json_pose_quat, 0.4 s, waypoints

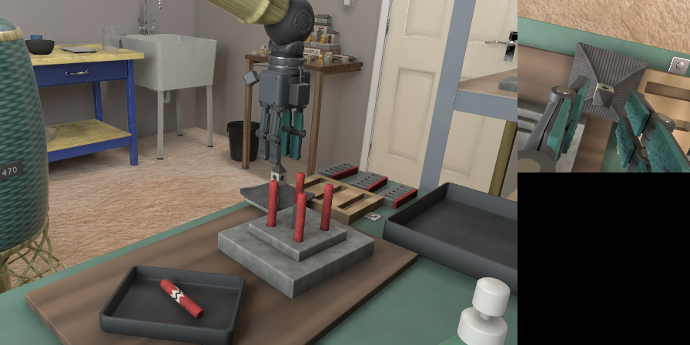R 679 233 125, 0 0 -100, 33 94 0, 40. Camera 1028 -505 387, -44 83 -36, 87 48 5
{"arm": {"position": [0.679, 0.233, 0.125], "rotation": [0.000, -0.167, -0.986, 0.001], "gripper": 0.040}}

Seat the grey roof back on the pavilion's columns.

{"arm": {"position": [0.679, 0.233, 0.083], "rotation": [0.000, -0.171, -0.985, 0.000]}}
